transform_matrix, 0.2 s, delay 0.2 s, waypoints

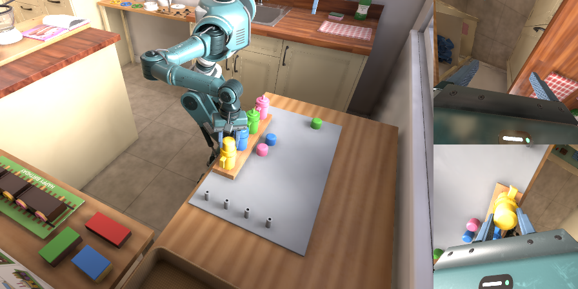R 229 -589 149, 0 -1 -100, -91 -42 0, 45. L 430 416 341, 0 0 -100, 0 100 0, 110. Base. Camera 400 -1276 791, -22 70 -68, 95 30 0
right matrix: 0.423 -0.906 0.004 0.229 -0.906 -0.423 -0.009 -0.589 0.009 0.000 -1.000 0.149; gripper: 0.045
left matrix: -1.000 0.000 0.000 0.430 0.000 1.000 0.000 0.416 0.000 0.000 -1.000 0.341; gripper: 0.110
base: 0.000 0.000 0.000

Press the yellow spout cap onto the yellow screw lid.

right matrix: 0.419 -0.908 0.003 0.229 -0.908 -0.419 -0.006 -0.589 0.007 0.000 -1.000 0.148; gripper: 0.060
